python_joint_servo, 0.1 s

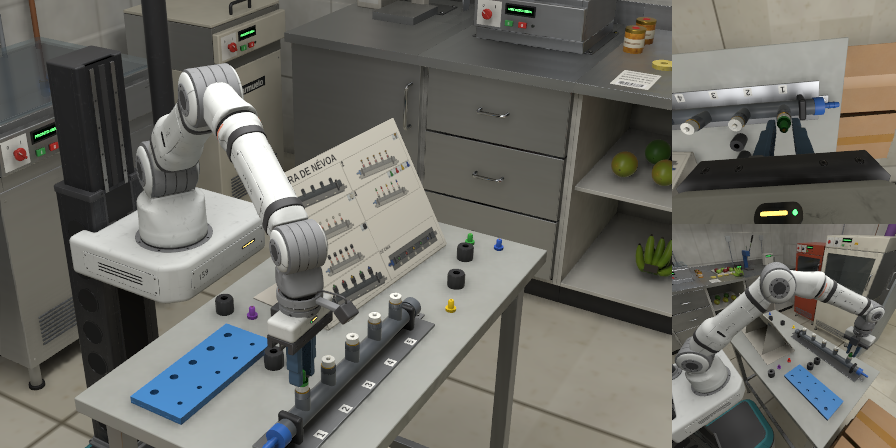R joints 32 46 69 0 66 -32, 626 -349 115, 0 0 -100, 0 -100 0, 23. Torso joints 495. Camera 1303 -1326 987, -47 75 -46, 85 53 -1
arm.servo_j([0.553, 0.799, 1.198, 0.000, 1.149, -0.557])
arm.gripper.move(0.023)
torso.move(0.495)

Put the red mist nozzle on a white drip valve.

arm.servo_j([0.555, 0.794, 1.188, 0.009, 1.166, -0.581])
